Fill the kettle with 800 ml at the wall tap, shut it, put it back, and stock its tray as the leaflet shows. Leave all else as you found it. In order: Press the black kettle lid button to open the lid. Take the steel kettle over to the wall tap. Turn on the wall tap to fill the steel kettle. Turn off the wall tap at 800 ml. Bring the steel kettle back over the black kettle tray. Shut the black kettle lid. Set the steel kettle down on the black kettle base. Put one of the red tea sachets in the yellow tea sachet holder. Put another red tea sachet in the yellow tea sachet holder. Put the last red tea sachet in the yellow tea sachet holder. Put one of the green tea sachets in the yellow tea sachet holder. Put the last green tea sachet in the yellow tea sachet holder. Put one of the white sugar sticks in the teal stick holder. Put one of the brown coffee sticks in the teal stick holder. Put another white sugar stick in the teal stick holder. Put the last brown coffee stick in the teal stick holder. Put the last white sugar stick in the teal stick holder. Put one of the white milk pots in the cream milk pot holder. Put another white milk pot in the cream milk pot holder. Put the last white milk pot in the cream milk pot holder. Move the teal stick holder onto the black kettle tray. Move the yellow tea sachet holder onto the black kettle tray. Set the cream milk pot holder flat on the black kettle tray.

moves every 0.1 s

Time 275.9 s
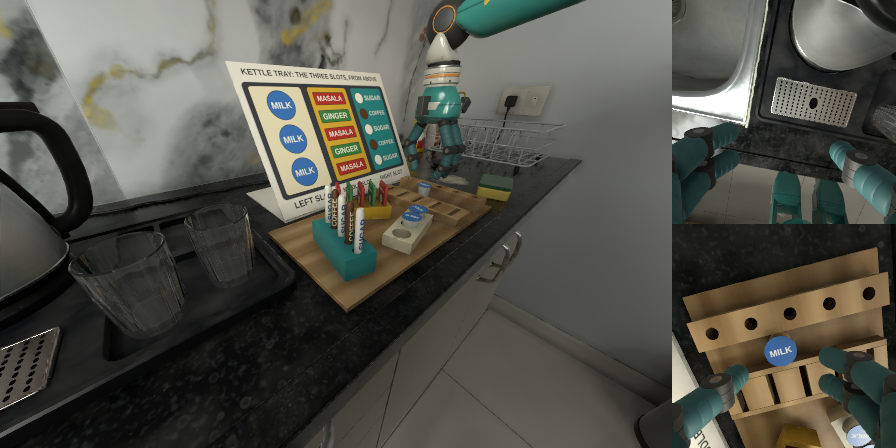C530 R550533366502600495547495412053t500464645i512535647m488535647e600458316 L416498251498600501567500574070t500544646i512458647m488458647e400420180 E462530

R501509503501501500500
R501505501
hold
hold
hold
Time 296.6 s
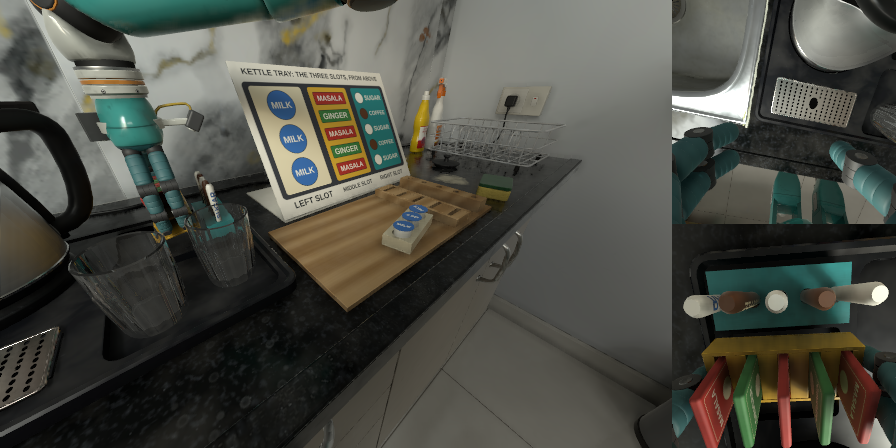C530 R437536326501600501562500421104t500439646i512561647m488561647e509472309 L415498251498600501567500574070t500544646i512458647m488458647e399420180 E462530

R501503500498499503500
R501506500495500506500
R502508500494500507500
R501507500495500507500
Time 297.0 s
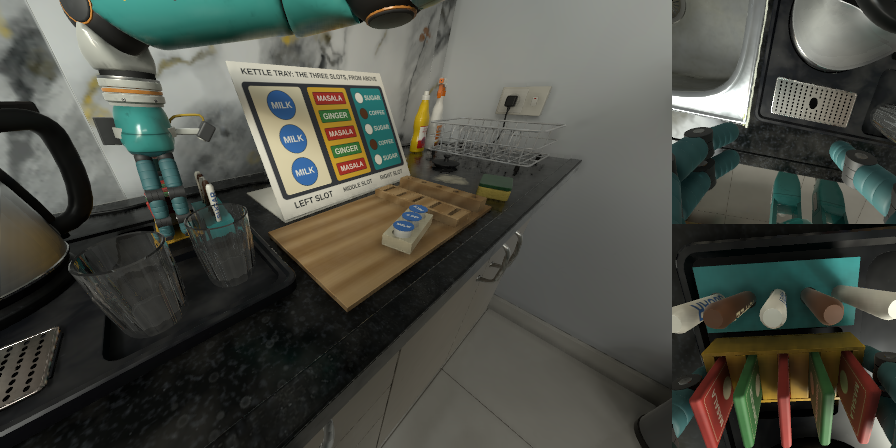C530 R437539325493600495562500422104t500439646i512561647m488561647e513474312 L416498251498600501567500574070t500544646i512458647m488458647e399420180 E462530

R500507499
R500507500
R500508499
R500507500
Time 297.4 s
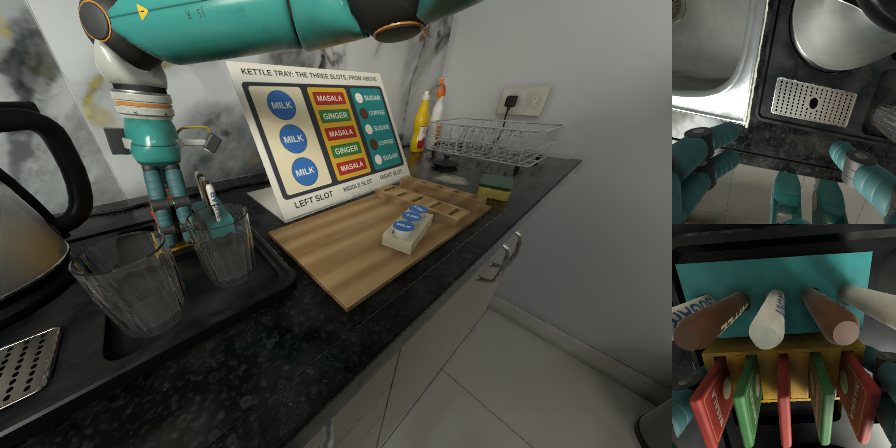C530 R437542325491599493562500421104t500439646i512561647m488561647e515476313 L416498251498600501567500574070t500544646i512458647m488458647e400420180 E462530

R500506500
R501506500
R501506500
R501507500
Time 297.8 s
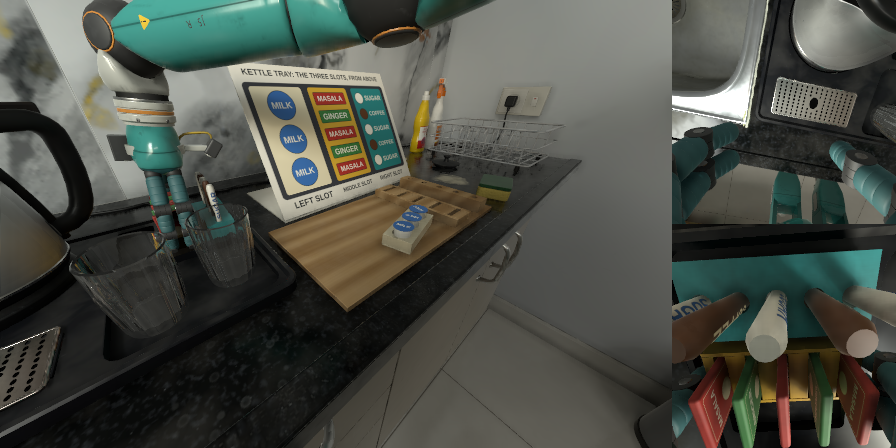C530 R437544325491599493562500422104t500439646i512561647m488560648e515477312 L415498251499600501567500574070t500544646i512458647m488458647e400420180 E462530

hold
R501504500
hold
hold
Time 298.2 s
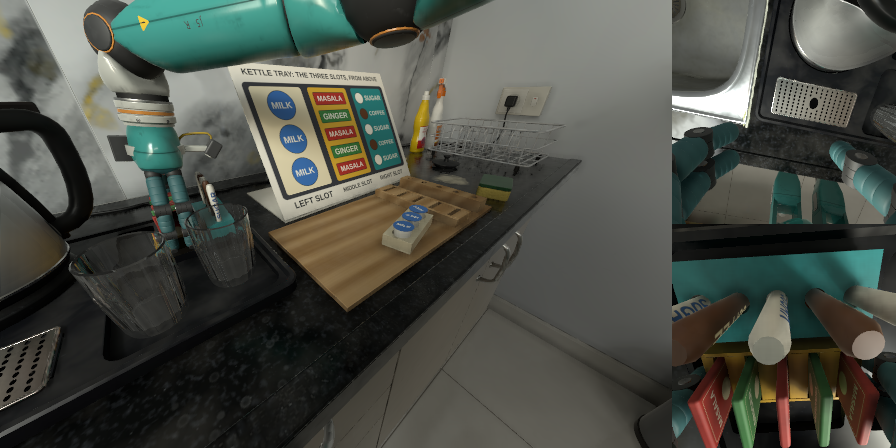C530 R437544325491599493562500422104t500439646i512560647m488560648e514478312 L415498251499600501567500574070t500544646i512458647m488458647e400420180 E462530

Rt500516501i500488501m500488501
R501503500t500505501i500496501m500496501
Rt500499500i500501500m500501500
Rt500498500i500503500m500502500
